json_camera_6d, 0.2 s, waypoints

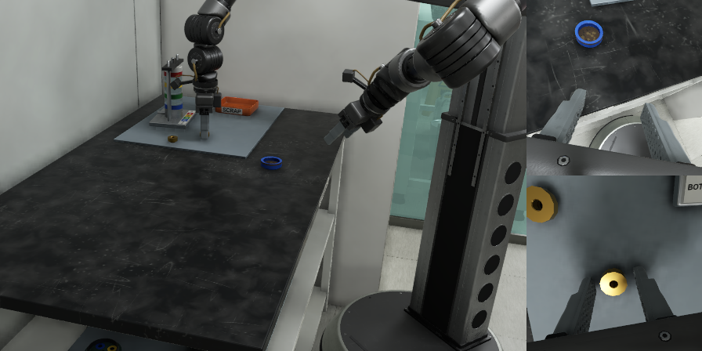R -166 -123 1649, -5 92 39, -5 -40 92, 43. L 182 -96 1391, -49 50 71, 70 -26 67, 62. Base. Camera 1348, 4 -92 -39
{"right": {"position": [-0.166, -0.123, 1.649], "rotation": [-0.998, -0.023, -0.062, -0.048, -0.395, 0.917], "gripper": 0.043}, "left": {"position": [0.182, -0.096, 1.391], "rotation": [-0.521, -0.824, 0.222, 0.696, -0.259, 0.669], "gripper": 0.062}, "base": [0.000, 0.000, 0.000]}

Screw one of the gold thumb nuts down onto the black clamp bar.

{"right": {"position": [-0.166, -0.124, 1.649], "rotation": [-0.998, -0.024, -0.062, -0.048, -0.395, 0.917], "gripper": 0.022}, "left": {"position": [0.181, -0.096, 1.391], "rotation": [-0.520, -0.825, 0.222, 0.696, -0.259, 0.669], "gripper": 0.062}, "base": [0.000, 0.000, 0.000]}
